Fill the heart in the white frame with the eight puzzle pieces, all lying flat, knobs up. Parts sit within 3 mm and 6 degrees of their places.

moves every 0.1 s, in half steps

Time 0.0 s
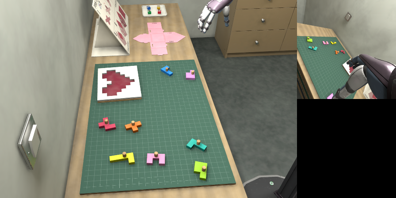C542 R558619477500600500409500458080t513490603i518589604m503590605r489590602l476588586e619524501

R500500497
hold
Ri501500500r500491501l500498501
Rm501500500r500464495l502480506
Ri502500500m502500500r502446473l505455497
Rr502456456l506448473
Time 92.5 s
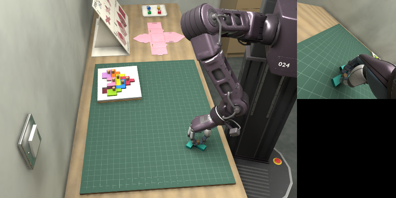C542 R541688404500600500401500510007t513529605i520548606m505549607r492534555l482533550e536591429

Rt500500499i500495500m500499499
Rt500505498i500499499m500497498
Rt500509498i499499499m500497498r500500499l500500499
Rr500500498l500500498
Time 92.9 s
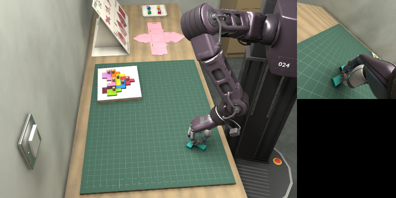C542 R541688404500600500401500510005t513529605i520547605m505548606r492534555l482533549e536591429

R502490501t500507499
R502472501m500496499r500500498l500500498
R493450509500498500500
R475436526500494500500
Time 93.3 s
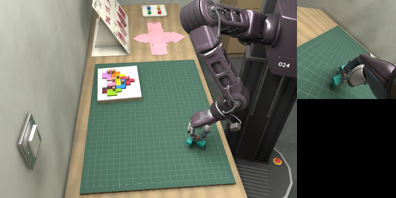C542 R540681405500600500400500509005t513530605i520548605m505548606r492534553l482533547e535587432

R447442548499486502500r500501499
R423464569499480502500e451474624
R408484583500476500500e458480635
R404494587502474501500e466488641
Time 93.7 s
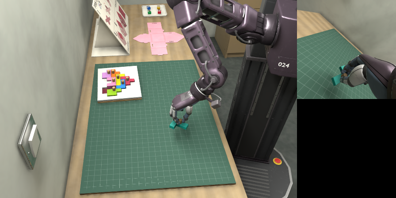C542 R524674418500600499400500495005t513530605i520548605m505548606r492535552l482533547e526581456

R404498587502474501500
R404502587502474501500
R401502588502474501500e516474599
R401498588500474503500e528466575
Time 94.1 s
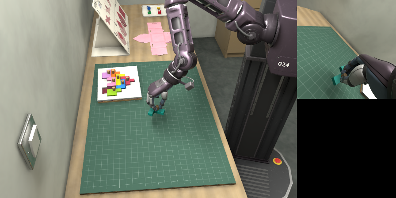C542 R504675436501600500403501477005t513530605i520548605m505548606r492535552l482533547e525579481

R401496588500474503500e526474561
R401498588502476501500
R400498589502476501500
R401500588502476501500
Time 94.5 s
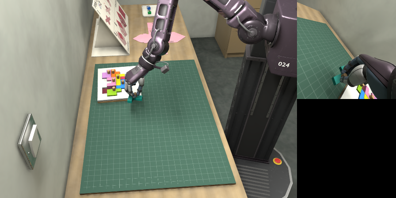C542 R484674453500600499409500460005t513530605i520548605m505548606r492535552l482533547e529576493

R404500587502474501500
R402500586502474501500
R409500581500476500500
R419504571500478500500
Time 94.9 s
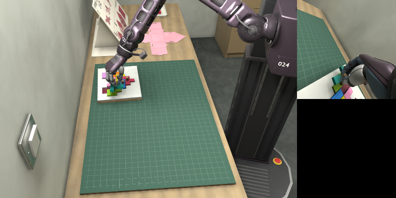C542 R465675471501600500417500444005t513530605i520548605m505548606r492535552l482533547e527582502

R437508555500484500500
R461516533500490503500
R481516515
R495508503502498501500
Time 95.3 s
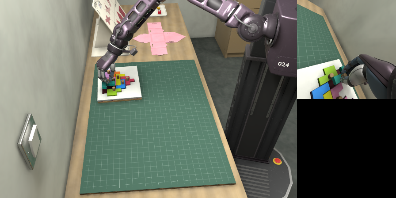C542 R457678477500600500421500439005t513530605i520548605m505548606r492535552l482533547e524591505

hold
hold
hold
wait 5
R502502497499498502500
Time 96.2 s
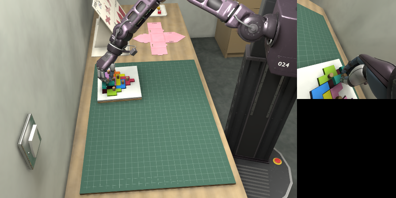C542 R457678477500600500421500439005t513530605i520548605m505548606r492535552l482533547e524591504

R502506497499496502500
R503510500499494504500
R502510501501492506500
R503512500499494504500
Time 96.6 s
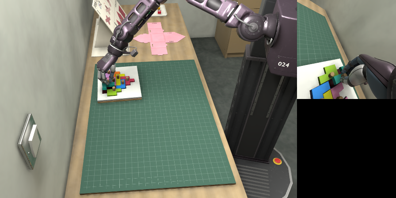C542 R457680477498600499424498436005t513530605i520548605m505548606r492535552l482533547e524593506

R503510500
R501510498
R501510498
R502510497
